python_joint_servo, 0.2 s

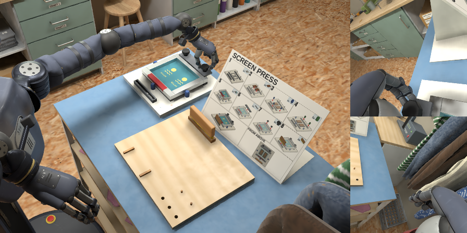R joints 121 59 -67 132 -80 105 -106, 362 -200 1199, 0 0 -100, 100 0 0, 96, tips 15 -12 123, 21 106 124, 4 106 125, -13 107 122, -28 104 102. L joints 79 62 -69 33 100 -62 -39, 602 660 946, 0 0 -100, -100 5 0, 28, tips 16 -24 124, 24 -68 125, 6 -68 125, -10 -42 56, -22 -42 51. Torso joints 662. Base. Camera 659 -585 1933, -10 68 -72, 99 15 0
right.servo_j([2.114, 1.022, -1.175, 2.300, -1.401, 1.836, -1.851])
right.gripper.move(0.096)
right.move_thumb(0.015, -0.012, 0.123)
right.move_index(0.021, 0.106, 0.124)
right.move_middle(0.004, 0.106, 0.125)
right.move_ring(-0.013, 0.107, 0.122)
right.move_little(-0.028, 0.104, 0.102)
left.servo_j([1.377, 1.081, -1.197, 0.570, 1.743, -1.075, -0.678])
left.gripper.move(0.028)
left.move_thumb(0.016, -0.024, 0.124)
left.move_index(0.024, -0.068, 0.125)
left.move_middle(0.006, -0.068, 0.125)
left.move_ring(-0.010, -0.042, 0.056)
left.move_little(-0.022, -0.042, 0.051)
torso.move(0.662)
base.move(0.000, 0.000, 0.000)

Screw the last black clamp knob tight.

right.servo_j([2.115, 1.023, -1.174, 2.302, -1.401, 1.836, -1.851])
left.servo_j([1.364, 1.131, -1.224, 0.691, 1.681, -1.017, -0.484])
left.gripper.move(0.027)
left.move_thumb(0.016, -0.023, 0.124)
left.move_index(0.024, -0.069, 0.125)
left.move_middle(0.006, -0.069, 0.125)
left.move_ring(-0.011, -0.043, 0.056)
left.move_little(-0.022, -0.041, 0.051)
